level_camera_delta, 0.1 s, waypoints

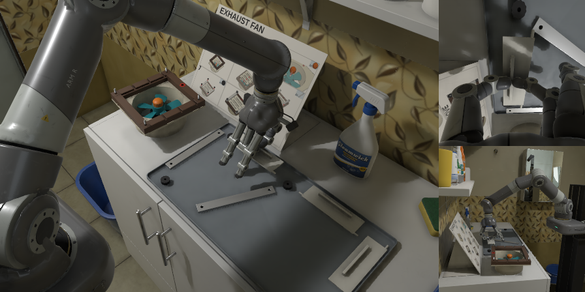R 95 754 733, -5 100 -4, -74 -6 -67, 0, tips 0 -13 157, 30 101 174, 0 10 160, -30 102 174. Camera 809, -1 71 70, 100 2 0

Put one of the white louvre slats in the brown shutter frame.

R499499501500495500500t500505497i500495502m500489494r500506496
